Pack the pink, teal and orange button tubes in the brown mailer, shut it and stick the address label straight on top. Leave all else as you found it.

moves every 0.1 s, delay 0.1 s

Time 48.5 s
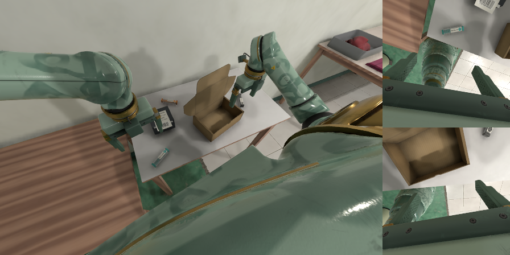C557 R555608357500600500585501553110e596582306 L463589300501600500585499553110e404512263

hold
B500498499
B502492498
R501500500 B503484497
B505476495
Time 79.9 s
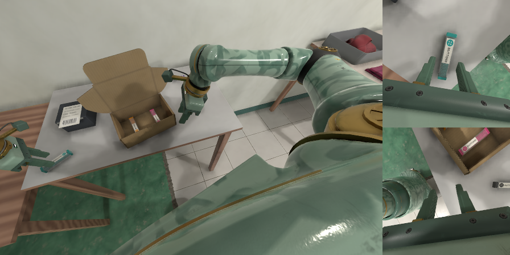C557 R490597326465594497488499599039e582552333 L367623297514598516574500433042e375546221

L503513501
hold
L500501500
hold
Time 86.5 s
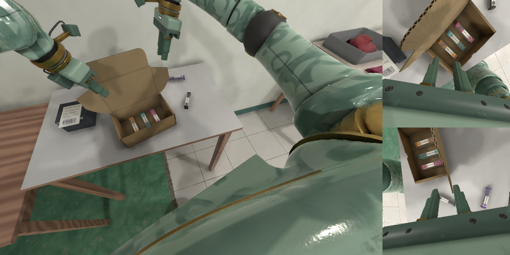C557 R471571376472594482449501586029e543536341 L427573334517595525586498448028e393521253

L450491507502532500500
L460504510501526500500
L473512510501519500500
L487510506501511501500
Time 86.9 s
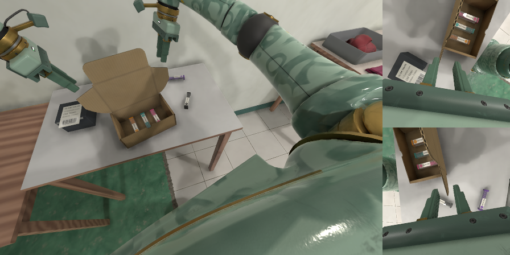C557 R470574377472595483448500585029e539537341 L408570337527595518557499418028e393526254

L496504502
hold
L500500500500499500500
hold
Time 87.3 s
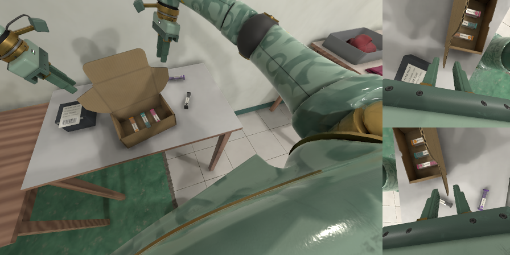C557 R470574377472595483448500585029e539537341 L406572338528595517552500415028e396528257

hold
L501499499
hold
hold
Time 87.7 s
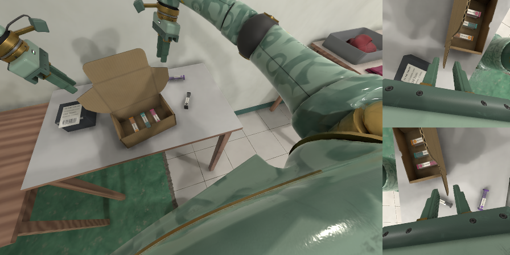C557 R470574377472595483448500585029e539537341 L406572338528595517552500415028e396528257

R501499499
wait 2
R500499499
hold
R498503498 L502504500
R496511496499499500500 L504512501500499500500
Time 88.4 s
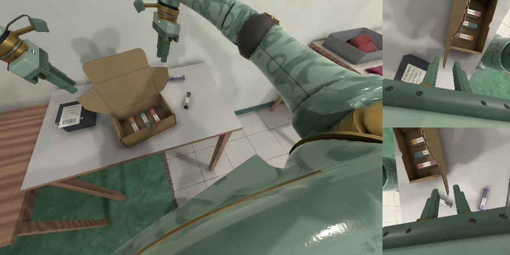C557 R470574377472595483448500585029e540537341 L406572338528595517552500415028e396528257

R494518494 L506518502
R494521495 L507520503
R494521495 L507519503
R495519496 L506518503
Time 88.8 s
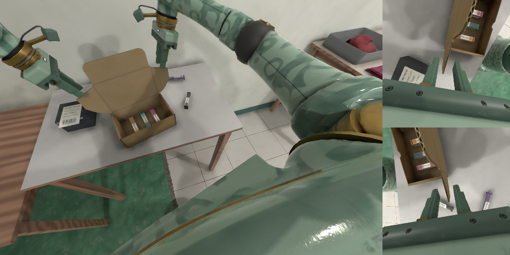C557 R468580376473594482447501585029e539541340 L408579339528595517553500415028e396532257

R496513497501500500472 L504513502500500500472
R498506498
hold
R501500500500500500500 L500499499
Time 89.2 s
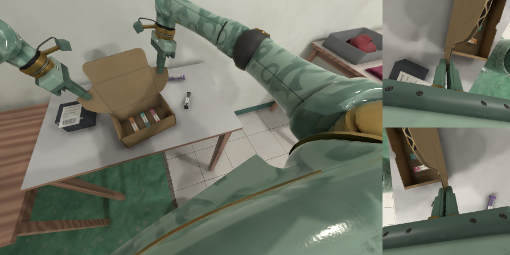C557 R466586374472594482447500585002e538544340 L410585340528595517553500415002e398535258

R501500498500506500500 L501500498500494500500e495495496
R503500495500517500500 L503500495500482500500
R504500492501526500500 L506500493500474500500
R503500491500529500500 L507500493500472500500
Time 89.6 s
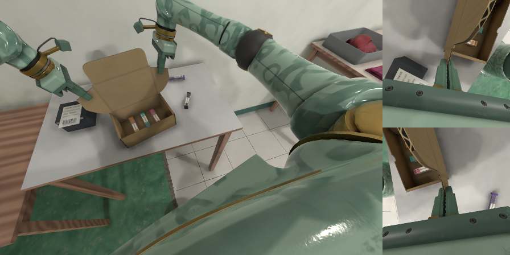C557 R466586374471595485457501590002e542545340 L410585340525595521563500422002e395533256

R502500491500529500500 L507500494500471500500
R501500491500529500500 L507500495500471500500
R500500491499529500500 L508500496499471500500
R499500491499529500500 L508500497499471500500
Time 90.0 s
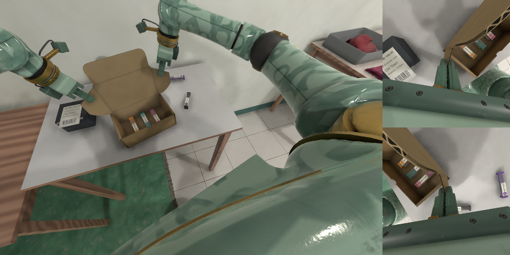C557 R467586370467594500498499600002e551546341 L413585337515594530589501454002e389530250

R498500490500528501500 L509500497500471500500
R498501489501528502500 L510500496502471501500e505481503
R499502487503528503500 L511501495504472502500
R500503486504527505500 L513502495507473503500
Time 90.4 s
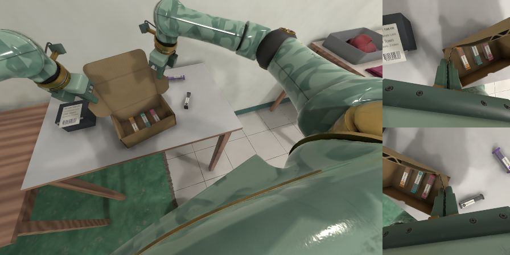C557 R467586366469594515540499592002e555544341 L416585336500594535600501496002e390524250

R500504485506526507500 L513503494509474503500
R500506484507525509500 L514504493512474504500
R502509483509522511500 L514507491515477505500
R504512482512518513500 L515509489518481507500
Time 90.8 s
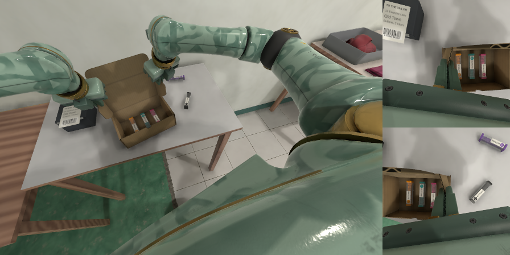C557 R467588361469588537572496569002e557545341 L421587333481588544594503535002e393517252

R506516481516512515500 L514513488521488509500
R508520482520506515500 L513517486523494512500
R509523483522501514500 L512520486523499515500e505541513
R509525484523500514500e514535486 L511522487524501516500e501566508
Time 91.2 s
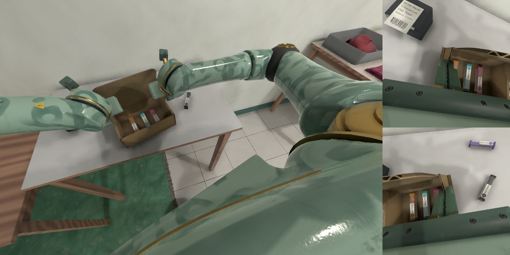C557 R469593354461567563585500553002e562554338 L427592328461568562584500554002e397519256

R507525486522499513500e510533485 L510522489523501515500e501578500
R505524489521499512500e505530485 L508520492522500514500e505576493
R503519491516499508500 L507515495516500511500e507557492
R501511494508499503500 L505507497508501507500
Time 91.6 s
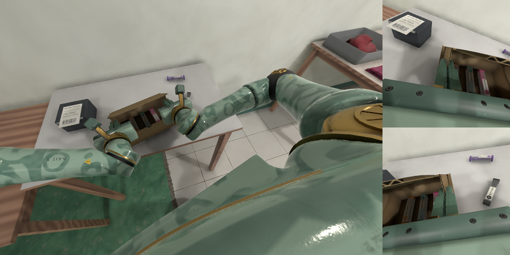C557 R473602349450534580585501552002e567568332 L430601323450535579584499554002e397548256

hold
hold
hold
L502498502500500502516
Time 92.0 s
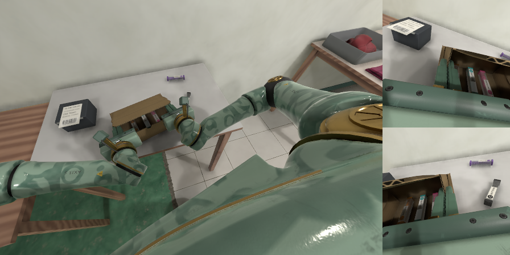C557 R474604348449526582585501552002e567571330 L431604322449528581585499553002e398555255

hold
hold
hold
L504497493500501500500e497508494
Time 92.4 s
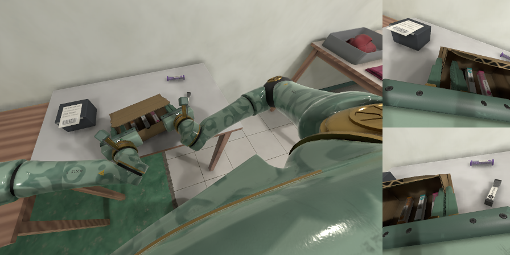C557 R473604347449526582585500553002e566571330 L431603322448527581584500554018e399555255

L512493480500501498500e494522483
L507490467496499490500e483529467
R501501501 L491487458490496478500e469523448
L471487459487493469500e458502438
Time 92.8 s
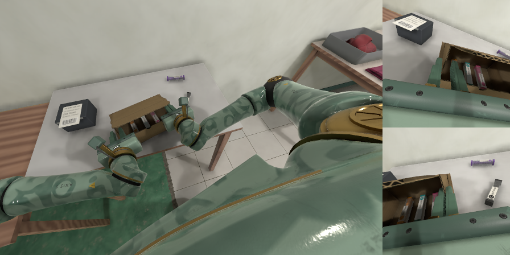C557 R473604347448526582584500554002e566571331 L433600312451536580584494554018e395562248

L457488466486492466500e455474437
L451490477486491466540e459457438
L448490488486491466500
L455491506488493465500
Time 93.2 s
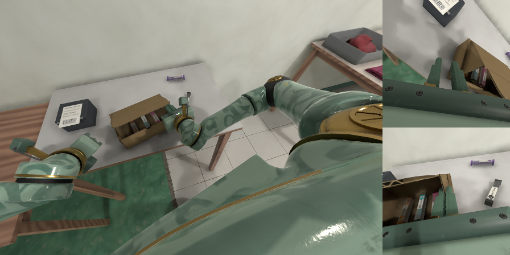C557 R473604347448526582585500553002e566571331 L416596300469571564567469567035e378555223

L467494527490496463500
L489498544491499462500
L515502551492501462500
R500501501499500500500 L537507550492502462500
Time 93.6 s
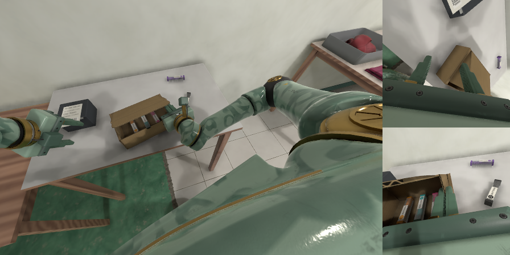C557 R473604347449526582585500553002e566571331 L406594312510585551542450576058e373546214

L548511544492503463500
L547513534492503468500
L537514523493502475500
L525512513495500484500
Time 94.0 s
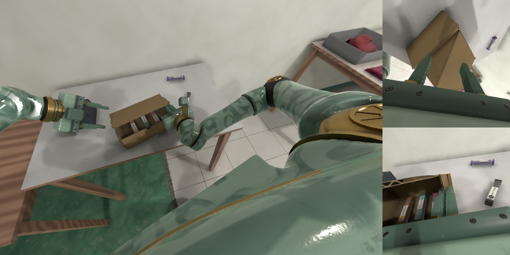C557 R473604347448526582585500553002e566571330 L423598329552575540517444581058e382553233

L512507504498500493500
hold
R500501500
hold
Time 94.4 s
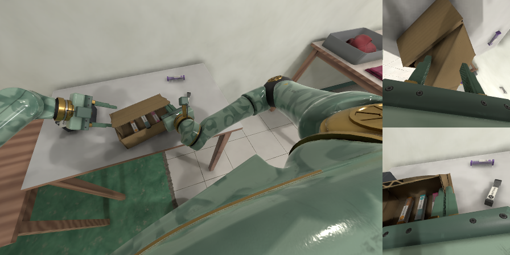C557 R473604347449526582585500553002e566571331 L427601331560571538512445583058e386558238

L504503500
L506509501
L507513502
L505513501
R500501499499500499516 L503509500
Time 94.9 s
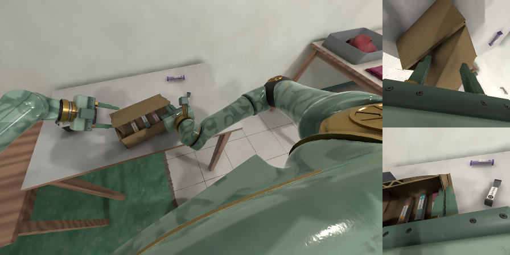C557 R473604347449526582585500553002e567571331 L428604332560571538512445583058e387559239

L502506499
hold
R500500501500500500500
R503496494
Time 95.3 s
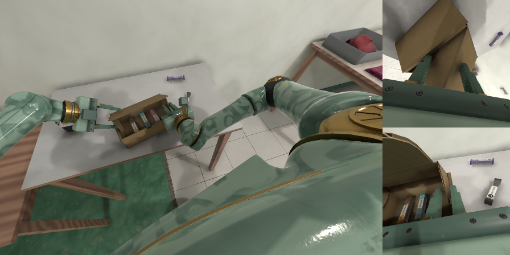C557 R473605347449527582585500553018e566571331 L429605332560570538512445583058e387560239

R510489482
R521483479496501499500
R533481487490501497500
R536483497480501497500e539469503
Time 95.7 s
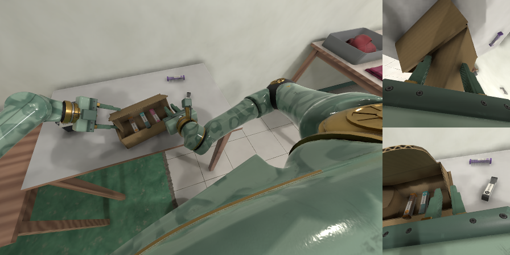C557 R478601342449529581585501553018e570572329 L429605332560570538511445583058e387560239

R532486503470501499500e542456504
R527488505463502501524e543449501
R525487505460502503500e544449493
R523485505461503506500e541454486
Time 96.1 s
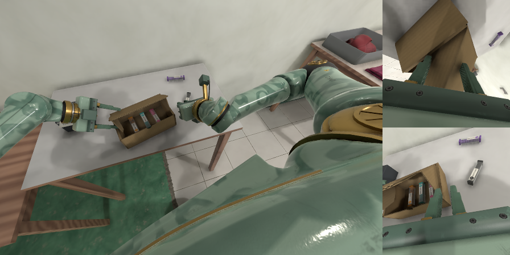C557 R491595342451559564586519548020e587556330 L429605332560570538511445583058e387560239

R521482506461504508500e538463481
R518479508463503511500
R512475510466502514500
R504473510468501516500
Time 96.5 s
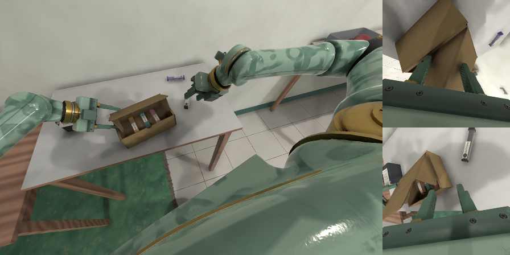C557 R500589344446580527584548526042e603540323 L429605332560570538511445583058e387560239

R493471510470499519500 L501505499499501501500
R482475506472497522500
R472483501472494525500
R471494496473492523500
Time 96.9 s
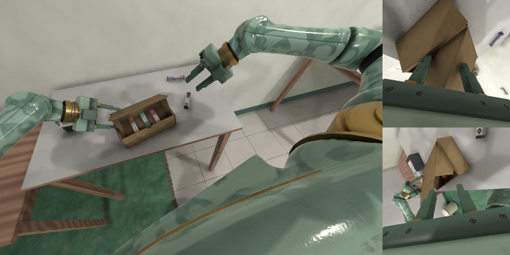C557 R498578347426567492567574499042e605538321 L429605332560570538512445583058e387560239

R476503493476492520500
R481509489479492517500e481537506
R485511488481492515500e480554498
R488512487481492513500e477566490
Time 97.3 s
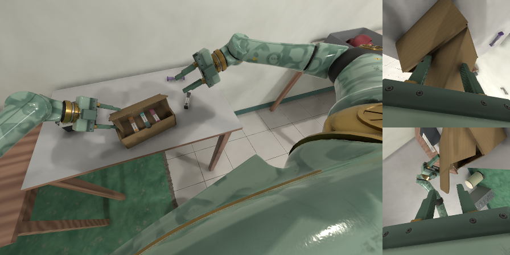C557 R488578344413534464544586476042e597549326 L429605332560570538512445583058e387560239

R486511486479493511500e472567484
R481508483478494510500e465561482
R477505482484495507500e467547484
R477502484493498503500e476530489
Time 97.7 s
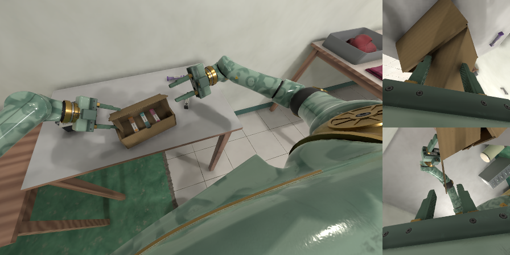C557 R482582338414506449533582454042e585576320 L429605332560570538512445583058e387560239

R484500490e487514494
R493499496500500500500
R499499499
hold
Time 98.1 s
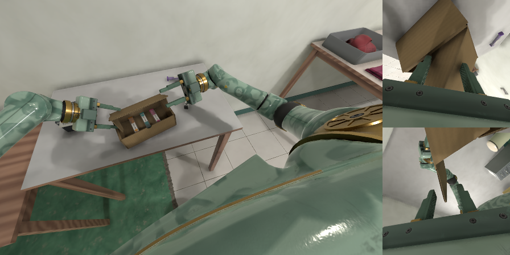C557 R475583334415500447532580450042e578584317 L429605332560570538512445583058e387560239

hold
hold
hold
R499501501
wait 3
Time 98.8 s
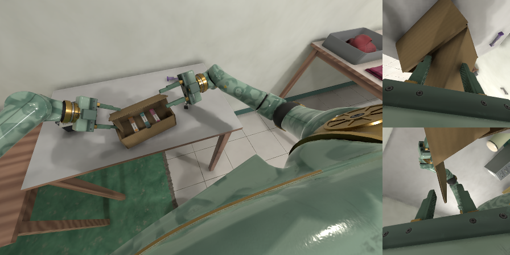C557 R475583334415500447532580450042e578584317 L429605332560570538512445583058e387560239

R503500502500500500480 L502507499
R506500504500500500460e501503497 L502508499
R505500503500500500473 L502509499
R502501501
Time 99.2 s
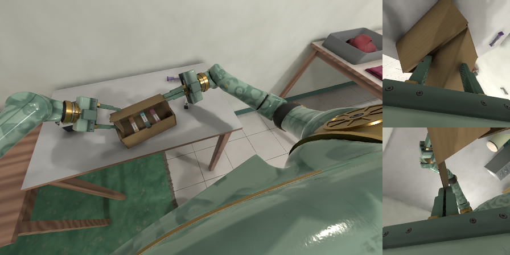C557 R476583335415500447532580450002e578584317 L429605332560570538512445583057e387560240

hold
R500501500502500501500
R501505498512500507500e494512490
R503510496523500514500e491519484 L501507499
R503514496529500518500e490519483
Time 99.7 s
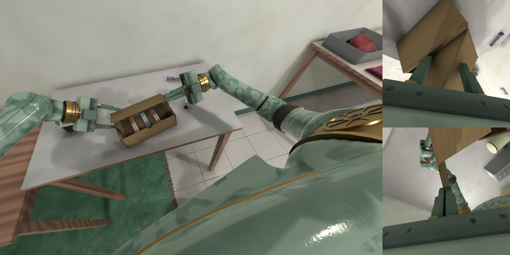C557 R477584334415500447528585455002e577587315 L429605332560570538512445583057e387560240

R502515497530499518500e490516486
R500514499531500518500
R499514500531500518500
R498514502531500518500
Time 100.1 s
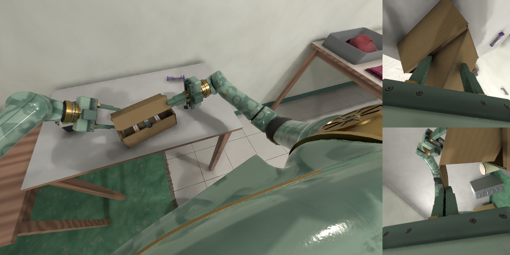C557 R478589333415500447503600494002e573594309 L429605332560571538512446583057e387560240

R497514503531500519500
R496513504531500518500
R495513506531501518500
R494512507531501518500
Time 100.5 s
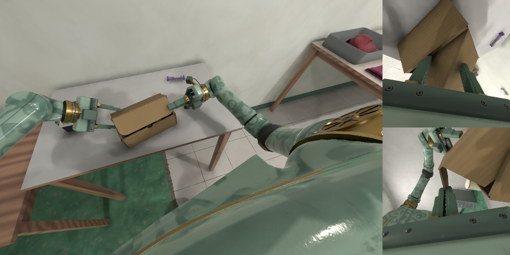C557 R477595334416499447476590536002e566598305 L429605332560571537512446583057e387560240

R494510508529501517500
R495506506519501511500
R497501502505501502500
R500496497489501492500e505500498
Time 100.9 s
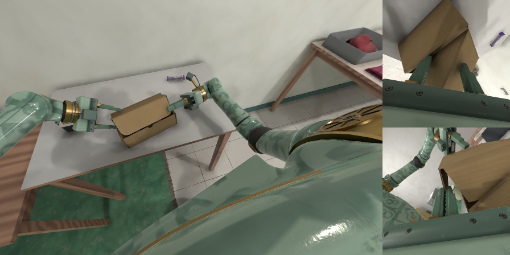C557 R476600336416499446458563565002e559599304 L429605332560571537512446583057e387560240

R503491493477501485500e514498499
R504489492470501481500e519496501
R503487493469500481500
R502487496469500481500
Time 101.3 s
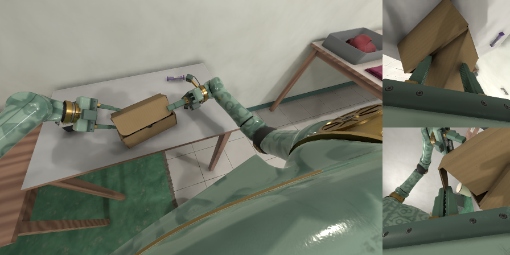C557 R477597334415500447472585544002e564599304 L429605332560571538512446583057e387560240

R501487497472500482534
R500492498482500488500
hold
hold
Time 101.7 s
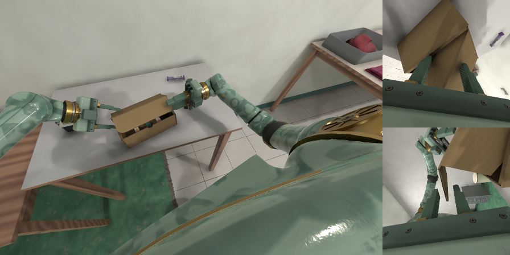C557 R478592333415500447495600509036e571595307 L429605332560570538512446583057e387560240

R502500502
R511500508
R520497513501500500500
R518488511505501497500
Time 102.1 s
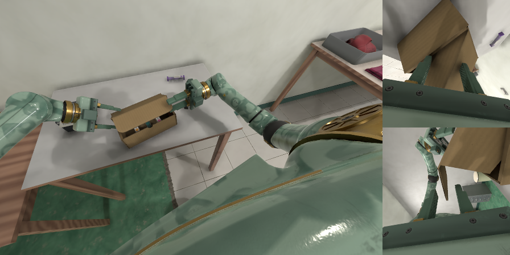C557 R479592334415500447495600508036e572595308 L429605332560570538512445583057e387560240

R508478504511502492500
R490472491517503488500
R474471481521503485464e501486517
R464477474523504483500e489486521
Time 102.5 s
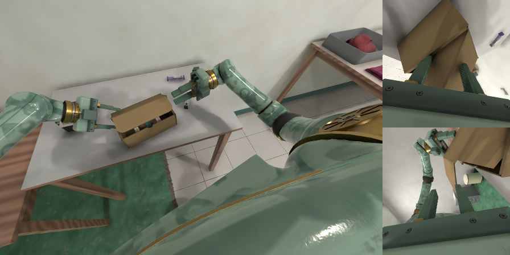C557 R482584335415517451506597523036e578589312 L429605332560571538512446583057e387560240

R459485472524504483500e478485525
R458498470523504484500e468488523
R458509470523504484500e458491520
R458514471523504484500e449492517
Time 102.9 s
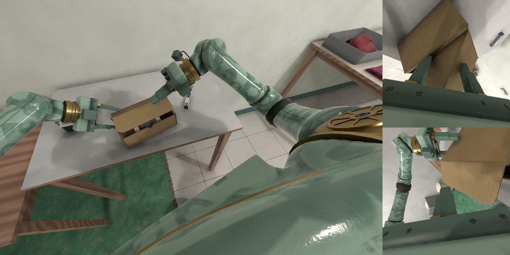C557 R466578324421552467530580552000e570583321 L429605332560570538512445583057e387560240

R460515473522504484500e443490514
R468514479517504487500
R477511485513503491500
R488506492507501495500
